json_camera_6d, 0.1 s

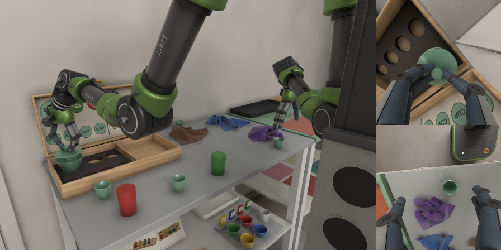R 430 -20 1023, 1 95 32, -79 21 -58, 126, tips 0 -75 146, 12 74 147, -12 74 147. L -426 75 834, 1 95 32, -98 -5 17, 13, tips 0 15 145, 12 -16 146, -12 -14 146. Base. Camera 1290, -1 -95 -32
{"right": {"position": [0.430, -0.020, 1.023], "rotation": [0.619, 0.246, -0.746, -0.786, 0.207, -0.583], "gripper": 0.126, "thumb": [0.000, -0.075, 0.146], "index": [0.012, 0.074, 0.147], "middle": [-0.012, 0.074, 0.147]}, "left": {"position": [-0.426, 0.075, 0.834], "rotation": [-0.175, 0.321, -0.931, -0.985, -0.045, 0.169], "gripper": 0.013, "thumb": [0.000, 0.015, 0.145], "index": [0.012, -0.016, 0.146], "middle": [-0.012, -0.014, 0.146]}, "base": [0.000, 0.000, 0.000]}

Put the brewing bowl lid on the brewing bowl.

{"right": {"position": [0.430, -0.020, 1.023], "rotation": [0.619, 0.246, -0.746, -0.786, 0.207, -0.583], "gripper": 0.126, "thumb": [0.000, -0.075, 0.146], "index": [0.012, 0.074, 0.147], "middle": [-0.012, 0.074, 0.147]}, "left": {"position": [-0.427, 0.081, 0.836], "rotation": [-0.175, 0.321, -0.931, -0.985, -0.046, 0.169], "gripper": 0.000, "thumb": [0.000, 0.008, 0.142], "index": [0.012, -0.010, 0.144], "middle": [-0.012, -0.008, 0.144]}, "base": [0.000, 0.000, 0.000]}
